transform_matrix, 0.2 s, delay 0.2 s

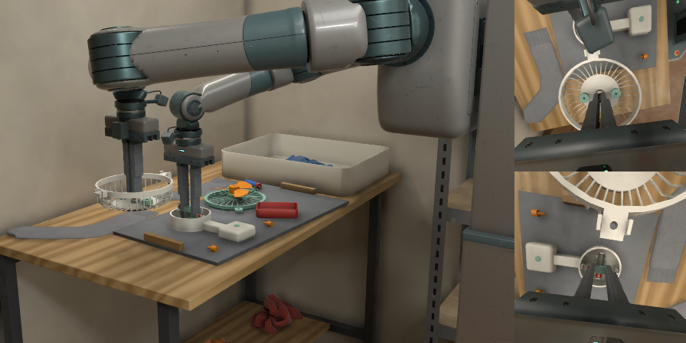R 649 47 57, 0 0 -100, 100 -5 0, 25. L 658 232 148, 0 1 -100, -100 5 0, 5. Base. Camera -400 1298 569, 54 -80 -25, -83 -56 0
right matrix: 0.051 0.999 -0.003 0.649 0.999 -0.051 0.001 0.047 0.001 -0.003 -1.000 0.057; gripper: 0.025
left matrix: -0.054 -0.999 -0.004 0.658 -0.999 0.054 0.005 0.232 -0.005 0.004 -1.000 0.148; gripper: 0.005
base: 0.000 0.000 0.000

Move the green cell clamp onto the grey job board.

right matrix: 0.052 0.999 -0.005 0.647 0.999 -0.052 0.001 0.010 0.001 -0.005 -1.000 0.090; gripper: 0.000
left matrix: -0.054 -0.999 -0.002 0.658 -0.999 0.054 0.006 0.231 -0.006 0.002 -1.000 0.149; gripper: 0.000
